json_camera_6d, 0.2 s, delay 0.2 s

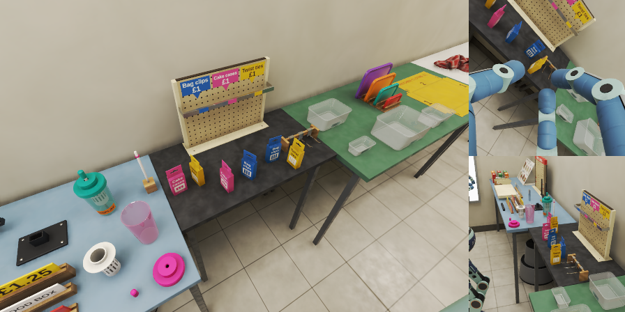R 383 4 331, -54 -25 81, 72 -64 28, 24, tips 0 -32 146, 12 7 146, -12 7 147. Base. Camera 739, 0 -70 -72
{"arm": {"position": [0.383, 0.004, 0.331], "rotation": [-0.448, -0.724, -0.524, 0.716, -0.642, 0.275], "gripper": 0.024, "thumb": [0.000, -0.032, 0.146], "index": [0.012, 0.007, 0.146], "middle": [-0.012, 0.007, 0.147]}, "base": [0.000, 0.000, 0.000]}

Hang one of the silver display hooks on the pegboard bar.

{"arm": {"position": [0.384, 0.003, 0.333], "rotation": [-0.447, -0.725, -0.523, 0.716, -0.641, 0.277], "gripper": 0.024, "thumb": [0.000, -0.032, 0.146], "index": [0.011, 0.006, 0.146], "middle": [-0.012, 0.007, 0.146]}, "base": [0.036, -0.031, 0.051]}
